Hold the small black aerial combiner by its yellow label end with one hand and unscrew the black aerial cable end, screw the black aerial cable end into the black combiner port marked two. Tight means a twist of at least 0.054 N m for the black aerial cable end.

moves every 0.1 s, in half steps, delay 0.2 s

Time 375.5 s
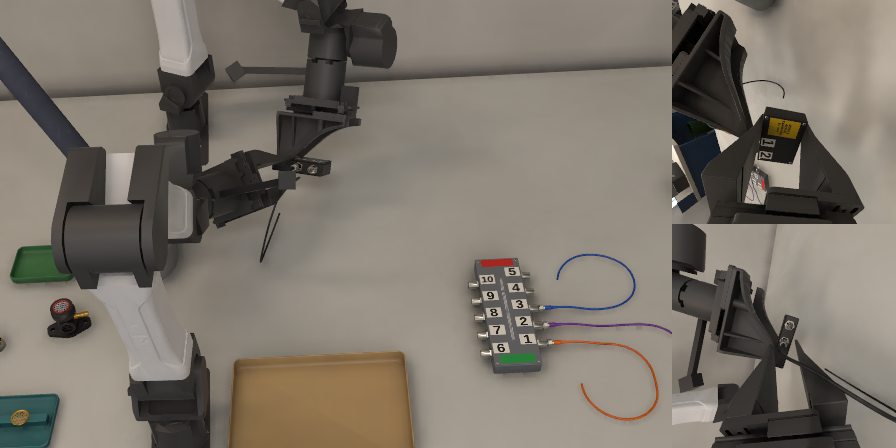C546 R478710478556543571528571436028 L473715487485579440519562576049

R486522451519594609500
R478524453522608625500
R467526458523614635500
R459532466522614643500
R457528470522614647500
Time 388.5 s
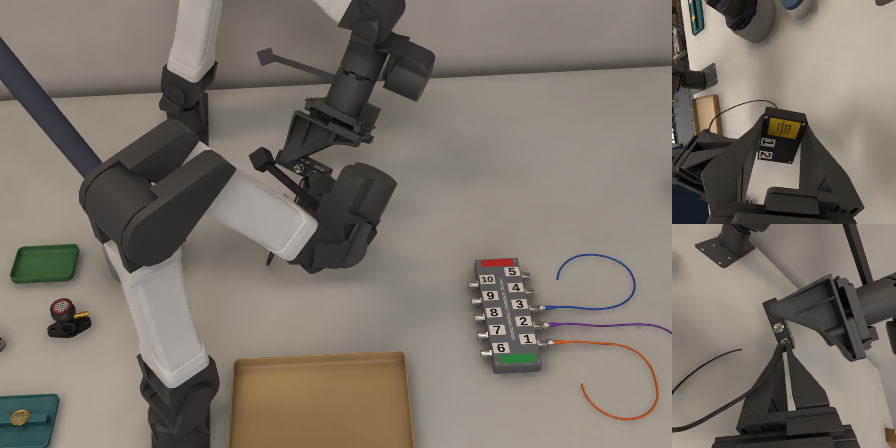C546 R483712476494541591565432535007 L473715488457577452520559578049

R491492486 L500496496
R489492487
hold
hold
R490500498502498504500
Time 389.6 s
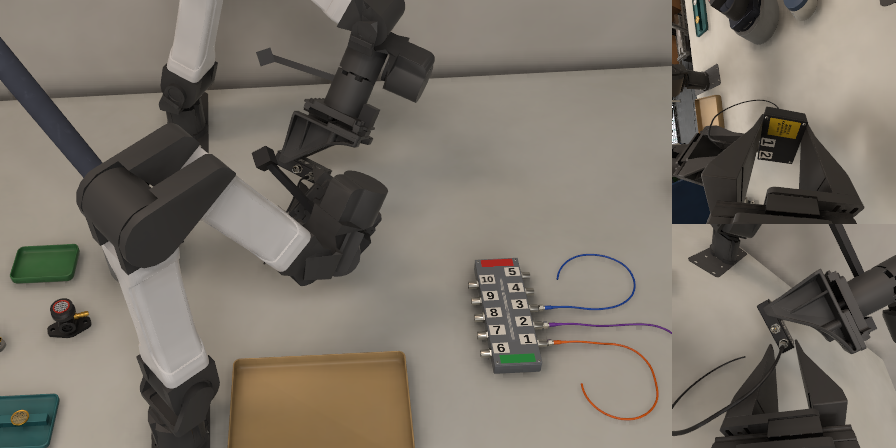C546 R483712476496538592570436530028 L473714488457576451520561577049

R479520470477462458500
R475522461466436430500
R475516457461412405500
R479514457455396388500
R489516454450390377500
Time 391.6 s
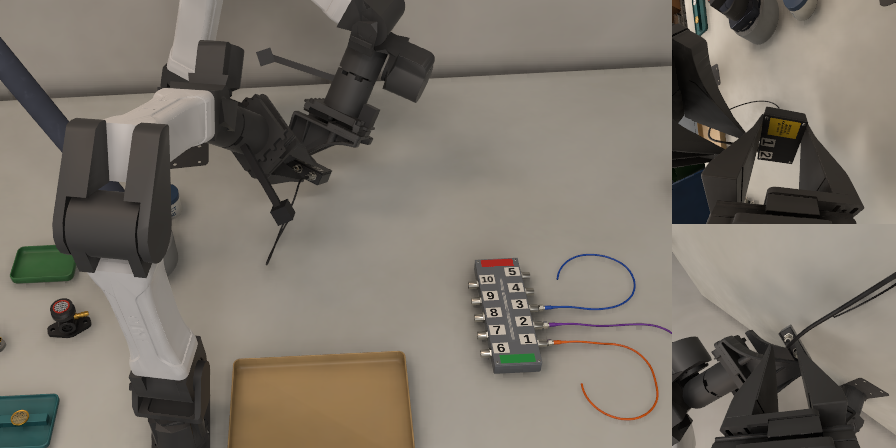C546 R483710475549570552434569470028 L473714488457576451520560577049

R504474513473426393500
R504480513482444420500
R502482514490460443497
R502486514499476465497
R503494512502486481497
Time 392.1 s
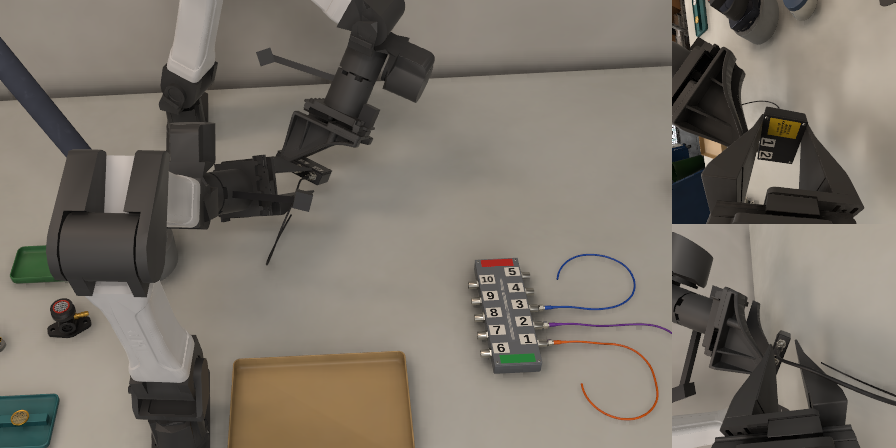C546 R484713473558549565509576435028 L473714488457576451520560577049

R502506508501494493497
R502510504499496498500
hold
R502510499
R502510499497498499500
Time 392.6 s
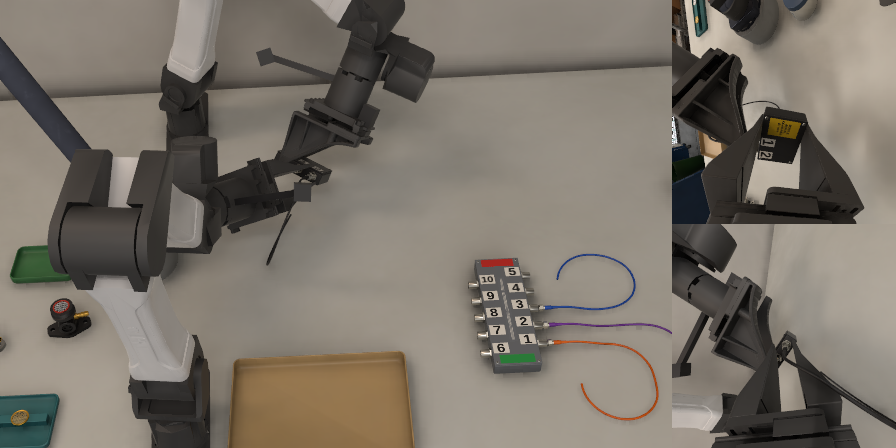C546 R484711475558541570525573436022 L473714488457576451520560577049

hold
R502510499497498499497
R502510499497498499497
R502510499497498499497
hold
R501510497
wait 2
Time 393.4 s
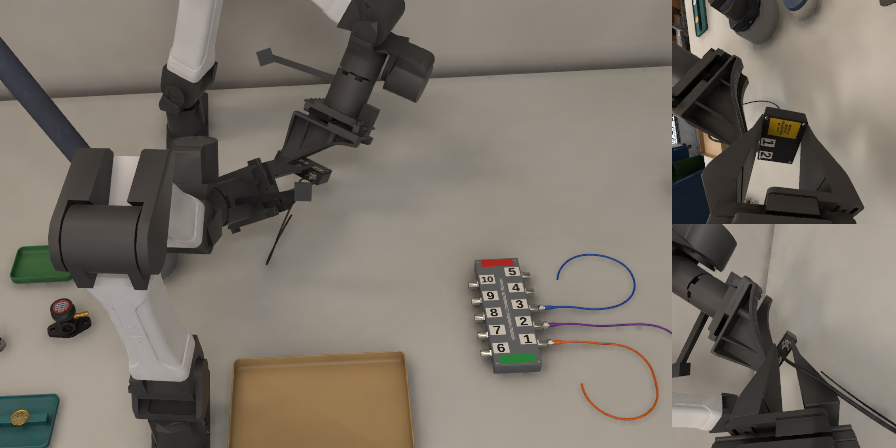C546 R484712475558541570525573436019 L473714488457576451520560577049

R497504499498496501500
R494500501497496504500
R494500501497494504500
hold
hold
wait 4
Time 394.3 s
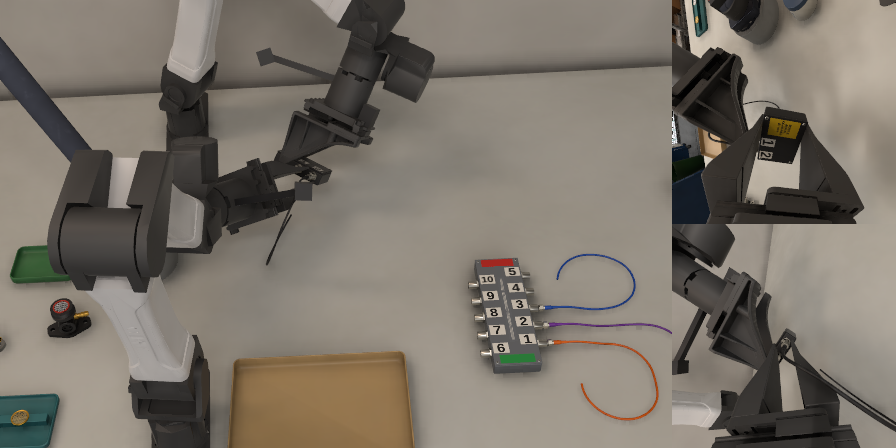C546 R483712475556543571526572436019 L473714488457576451520560577049

R498496501500498500497
R498496501500498500497
R498496501500498500497
R498496501500498500497
R500496500500498500497
hold
R500496500500498500497
hold
R498496501500498500497
hold
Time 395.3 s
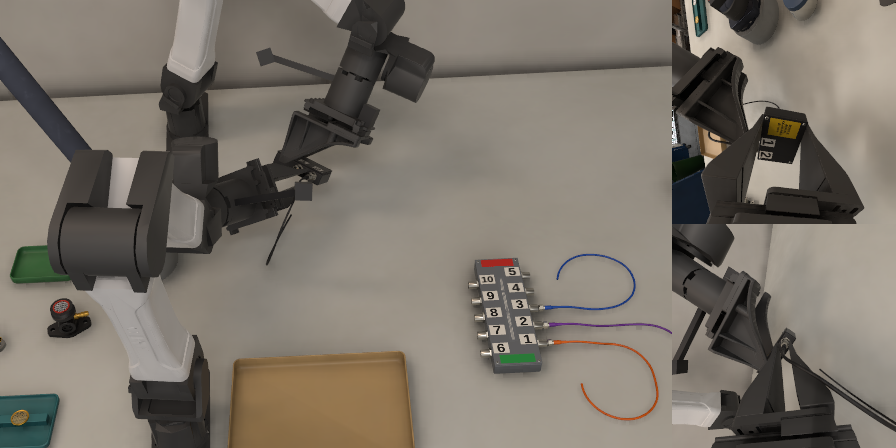C546 R483712475556543571526572436013 L473714488457576451520560577049

R498496501500498500497
hold
R498494501
hold
R500506491503512512500
R500526476505538533500
R498542463511566564500
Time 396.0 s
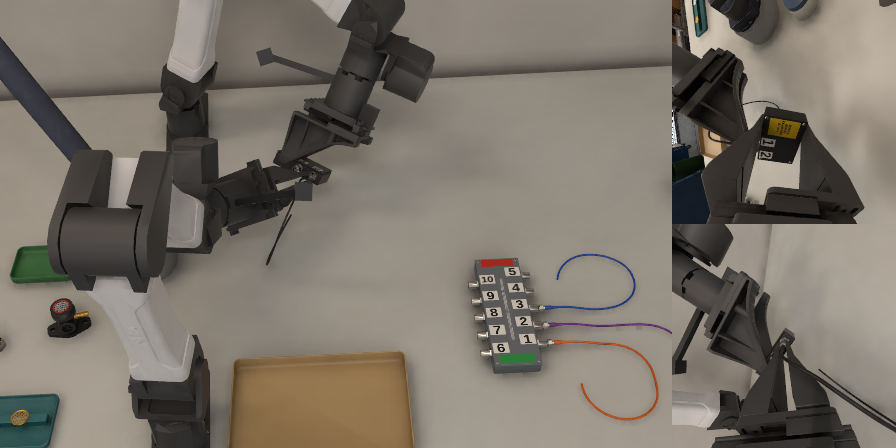C546 R483712475556543571526572436007 L473714488457576451520560577049

R491550453514588595500
R481552451519602618500
R471546454524608633500
R463538460527612640500
R453530471530610645500
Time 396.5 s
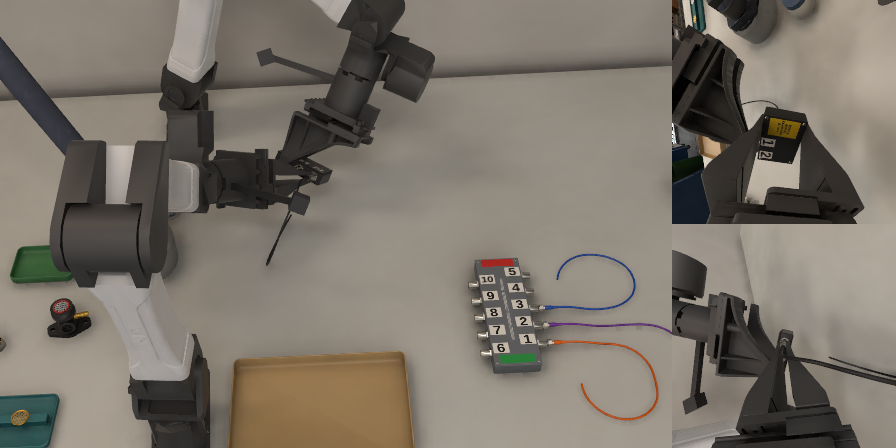C546 R483712475558557558475581447007 L473714488457577452520560578049

R448520480531610649500
R446510493534608650500
R446498504539606650500
R451488514541604651500
R458482523545602649500
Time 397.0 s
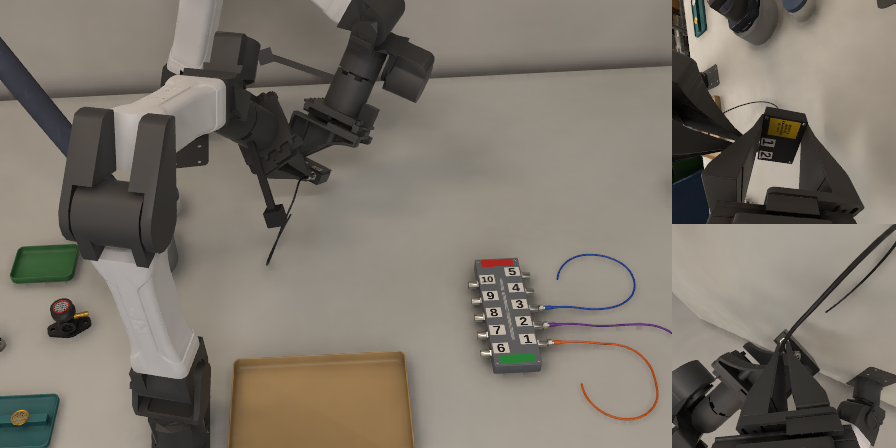C546 R483712475538580547411545495007 L473714488457576452520560578049

R467478529548602650500
R478468533551600648500
R489454536556598644500
R501444539560598640500
R513438540563598636500
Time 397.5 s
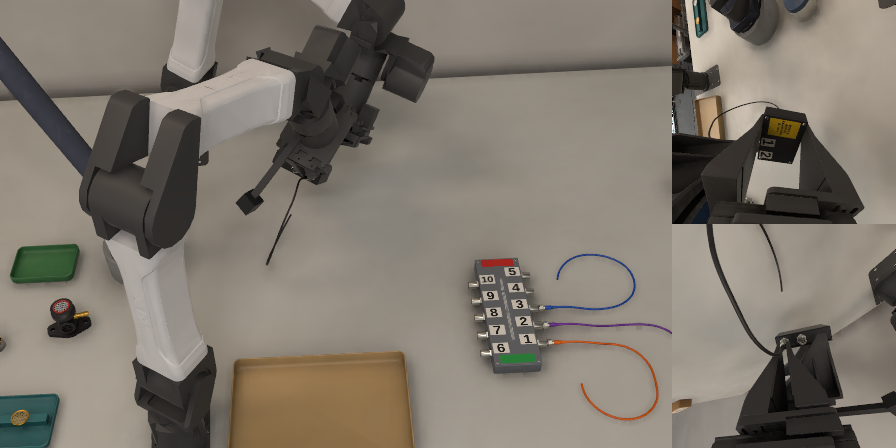C546 R482711475499582558430458558007 L473714488456576451519561577049

R522436536563596632500
R525436530563596627500
R524442522558590616500
R519454517549580598500
R511470510535564578500
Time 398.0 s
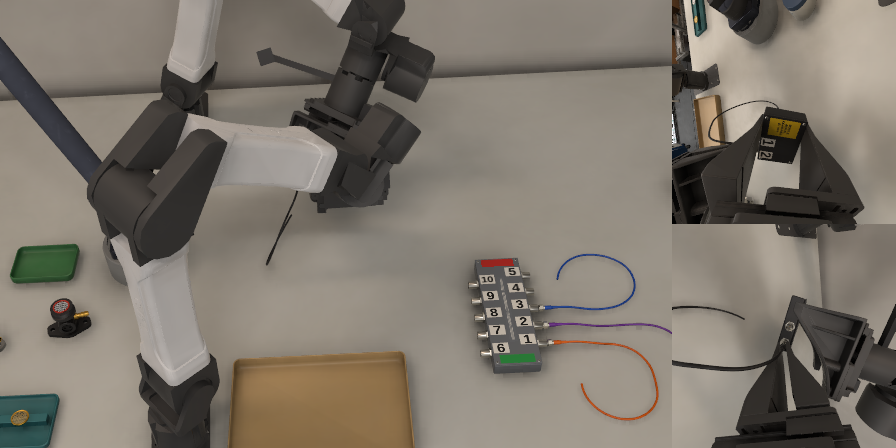C546 R483712476487559579512422561007 L473714488457576452520560577049

R502494504521544559500
R497504499513528540521
R499506498
R499506498502510514500
R501502502
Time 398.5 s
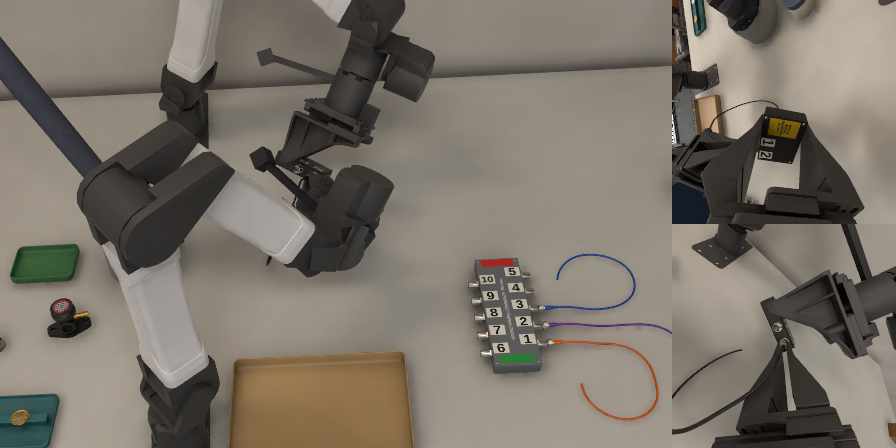C546 R483712476496541591568434533020 L473714488457576452520560577049

R495506494496494491500
R484514476484474470500
R476520465472448442500
R472516460465422417500
R477512458459402396500
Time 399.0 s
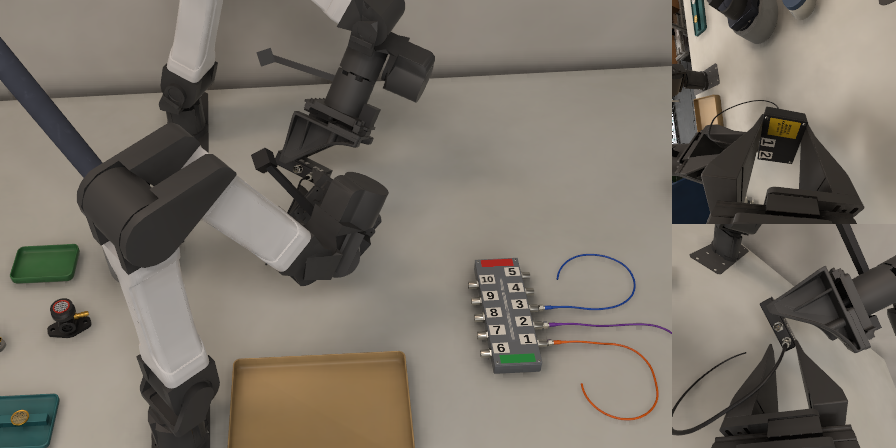C546 R482714475495543590567434535029 L473714488457576452520560577049

R483514455453392383500
R492520455447388375500
R498528459440386371500
R506524462438390366500
R518510465440394360500
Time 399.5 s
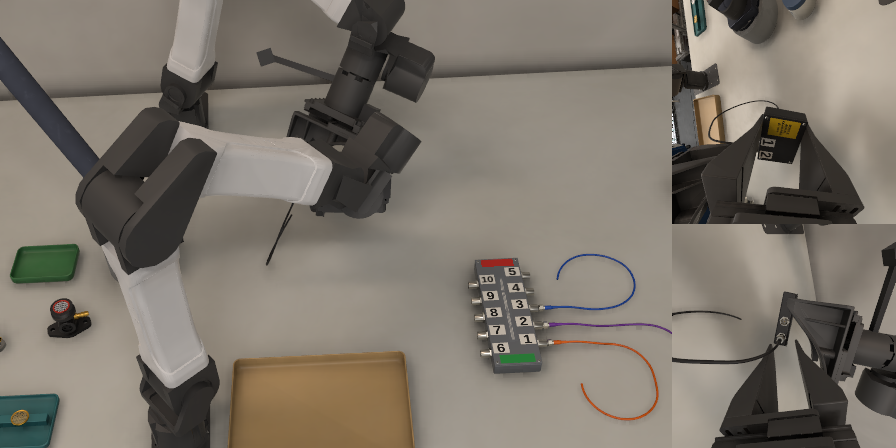C546 R484709474489561578501421562028 L473714488457576452520560577049

R529502468442396357500
R540498477443400354500
R543492484445402353500
R545478492449402352500
R543460502452404350500
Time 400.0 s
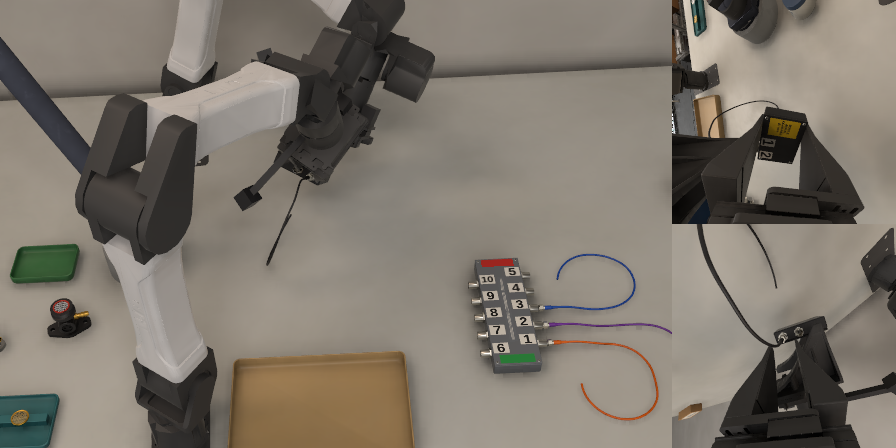C546 R483709474507583556417473549028 L473714488457576452520560577049

R538454506456404348500
R530452512456404348500
R525450519459404349500
R519446522461406350500
R515444522462406352500
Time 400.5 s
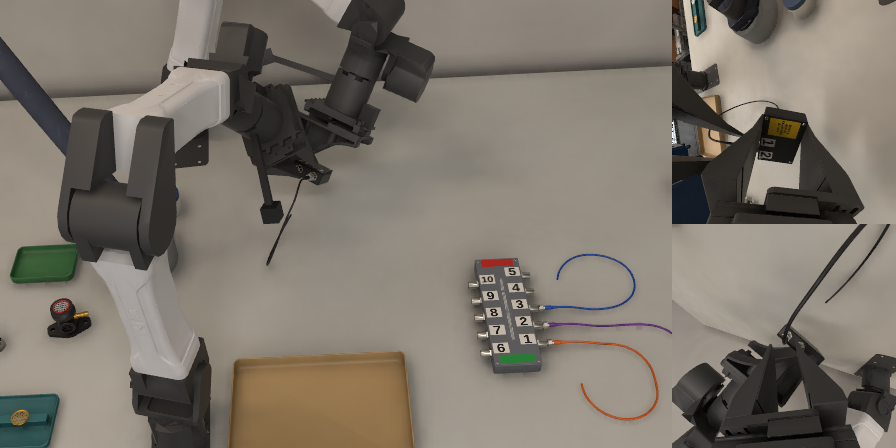C546 R482709475542576549416553490028 L473714488457576452520560577049

R511452519466412363500
R508466516471420383500
R505478515476436407500
R502482513486452434500
R502482514494468456497
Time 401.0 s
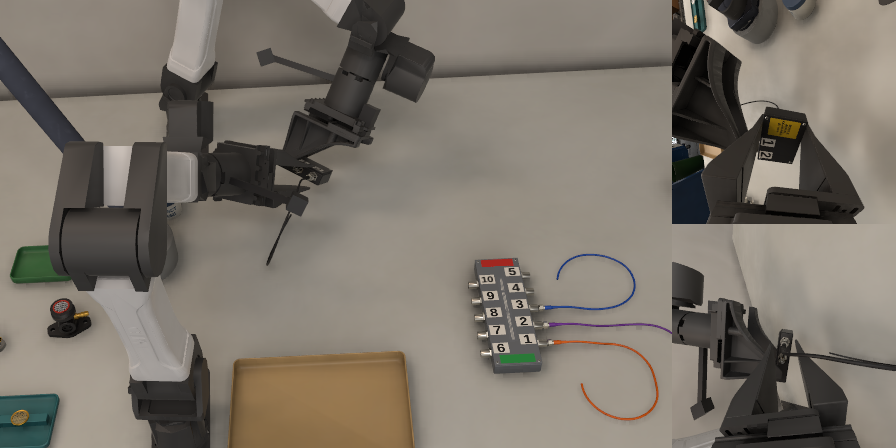C546 R483712474558553561490579440028 L473714488457576452520560577049

R504490513501482475497
R503500510503490488497
R502508508500494496500
hold
R501510502
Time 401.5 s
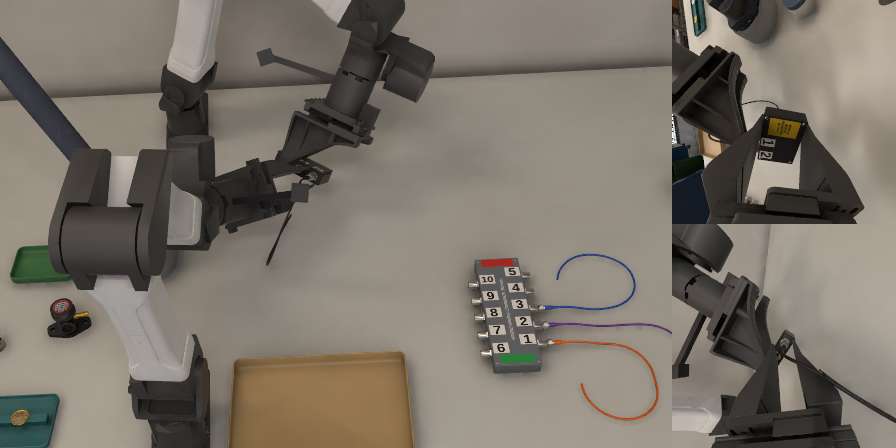C546 R483712475559542569524573435022 L473714488457576452520560577049

hold
hold
R502510499497498499497
hold
hold
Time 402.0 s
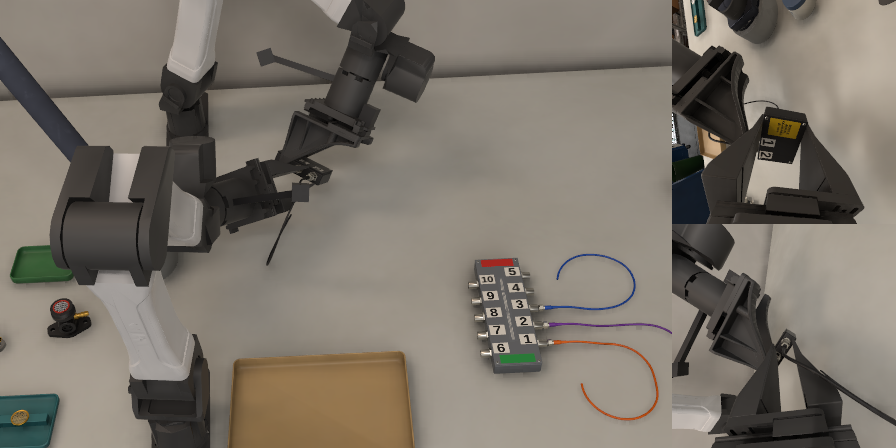C546 R483712475559542570524573436022 L473714488457576452520560577049

R502510499497498499497
hold
R501510497498498501497
hold
R501510497498500501497
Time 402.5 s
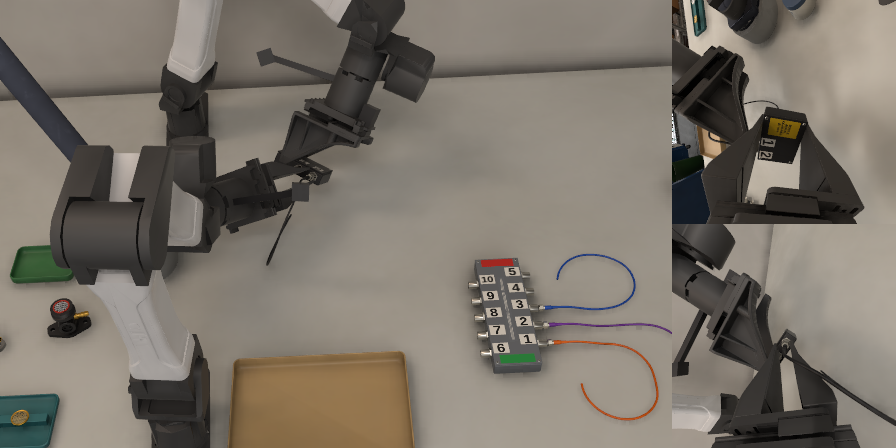C546 R483712475559542570525573436013 L473714488457576452520560577049

hold
R502506499500500500497
hold
hold
R502516490502510513500
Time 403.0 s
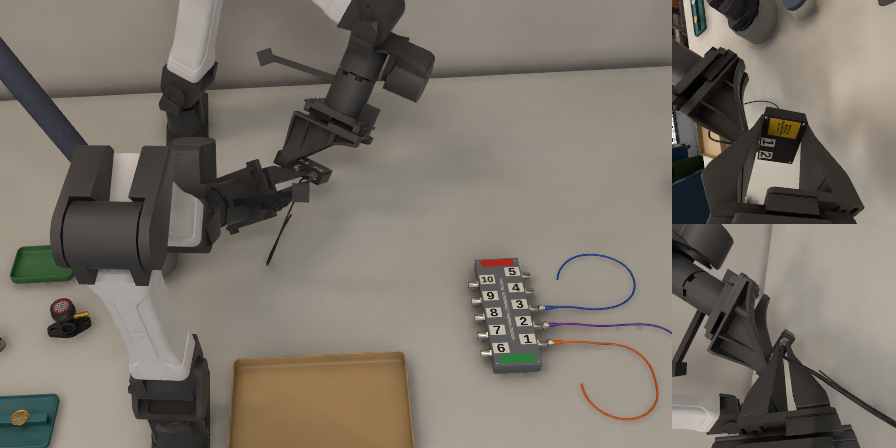C546 R483713475559542569525572435008 L473714488457576452520560577049

R501532475504532536497
R498544463511558565500
R491552453515582597500
R478550450519598619500
R467544454525606635500
R457538461527610644500
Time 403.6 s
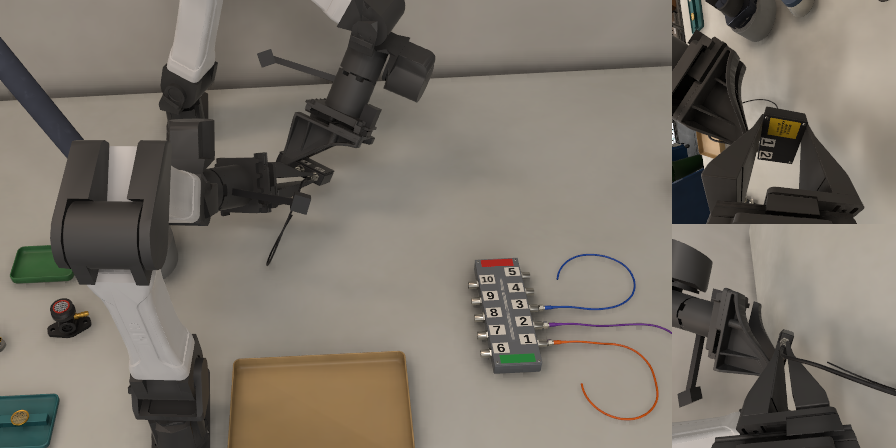C546 R484713475560550563492581442007 L474715488458577452521559578049

R450528471531610647500
R448520480532608651500
R446510493535606652500
R446500504539606652500
R449490513541604651500
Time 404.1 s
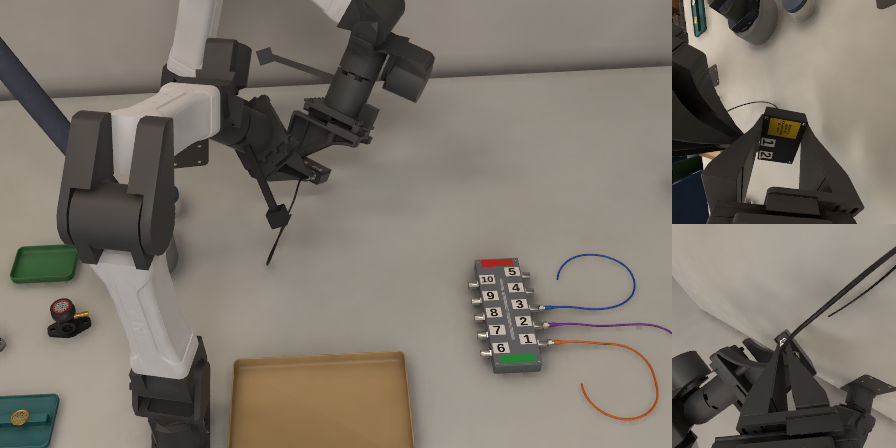C546 R483712475541578548415552489007 L473714488457576452520560578049

R455484522543602650500
R465478528547600648500
R475468532551598648500
R488454535556596644500
R500444538561596641500
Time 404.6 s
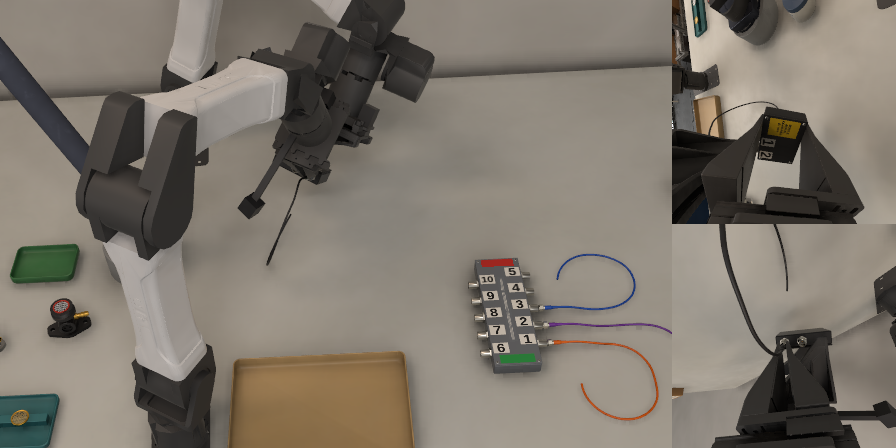C546 R482712475506584555417474550007 L473714488457576452520560578049

R512438539562596639500
R519436535564596633500
R525434528562594630500
R523442520558588616500
R519452516548578601500
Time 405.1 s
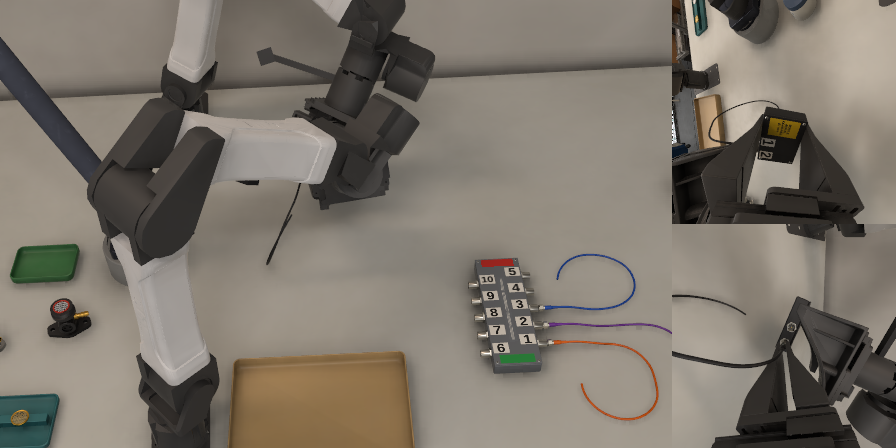C546 R483712476487562577502422563007 L473714488457576452520560577049

R511470508535562578500
R500492500521544559500
R496504497513528540521
R496504495
hold
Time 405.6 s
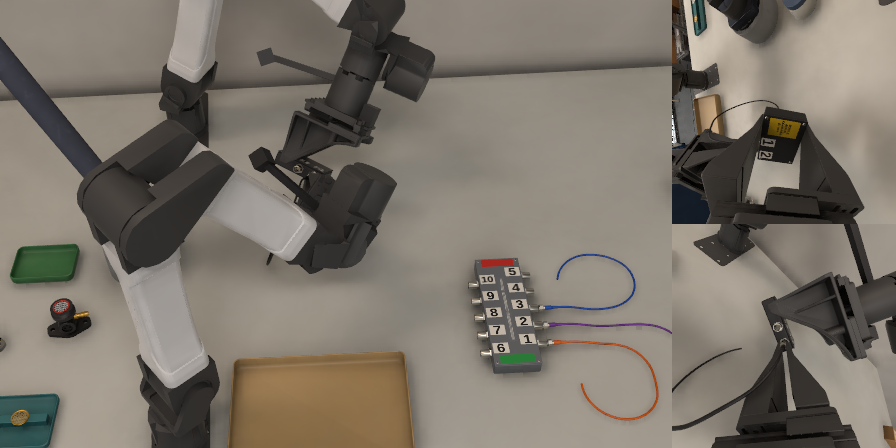C546 R483712476495541591564432535007 L473714488457576452520560577049

hold
R497500495497494490500
R486510480485474469500
R478516468472448442500
R476514463464422415500
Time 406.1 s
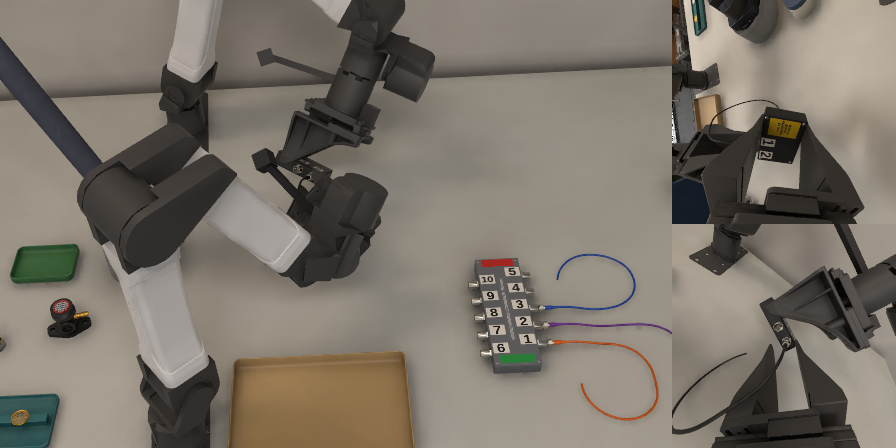C546 R483713475496540592570435531028 L473714488457576452520560577049

R478512459459402396500
R484514457453392383500
R493522457447390375500
R498530459440388371500
R506526462438392366500
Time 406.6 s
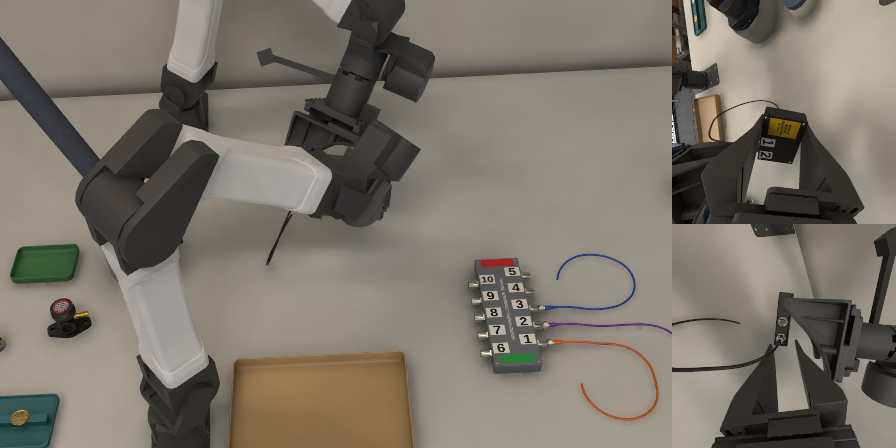C546 R484709474489558580510420559028 L473714488457576452520560577049

R518512465440394360500
R530502470442398357500
R538498477443400354500
R543494484445404353500
R545480492449404352500
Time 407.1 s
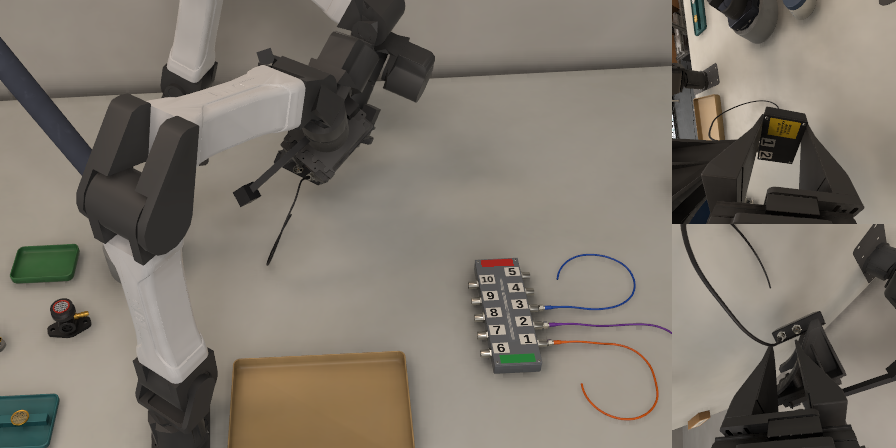C546 R483709475504581558423466553028 L473714488457576452520560577049

R543462502452404350500
R538456506456404348500
R532454511456406348500
R527450518458406347500
R521446521461406348500
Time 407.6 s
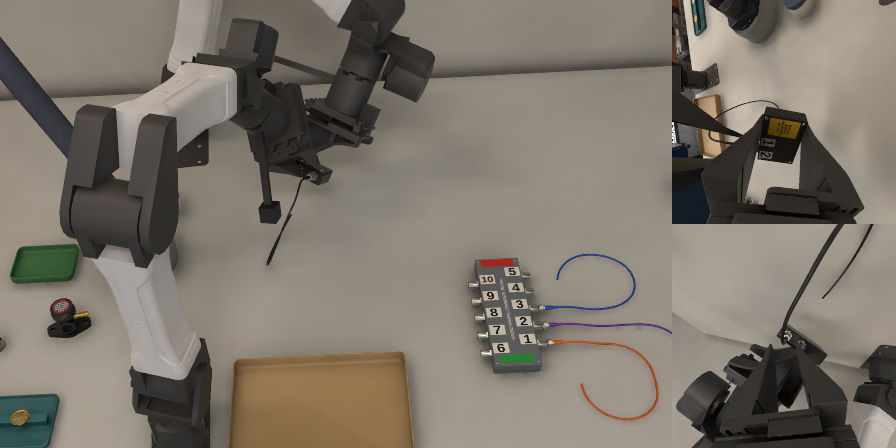C546 R483709475539578549411546496028 L473714488457576452520560577049

R515444522462406352500
R510450520467412365500
R506466517471422383500
R505478515477436407500
R502484513485452432500
